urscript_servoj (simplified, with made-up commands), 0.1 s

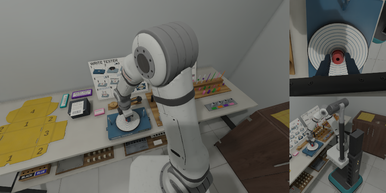R joints -38 22 125 0 33 -79, 386 257 928, 0 0 -100, -89 -46 0, 34. Torso joints 514. Base. Camera 3 150 1544, 68 0 -74, 0 -100 0
servoj([-0.6691, 0.3780, 2.1890, -0.0023, 0.5773, -1.3766])
rq_move(176)
set_torso([0.514])
set_base([0.000, 0.000, 0.0000])

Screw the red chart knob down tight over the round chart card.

servoj([-0.6700, 0.3780, 2.1897, -0.0046, 0.5756, -1.8973])
set_base([0.000, 0.000, -0.0001])
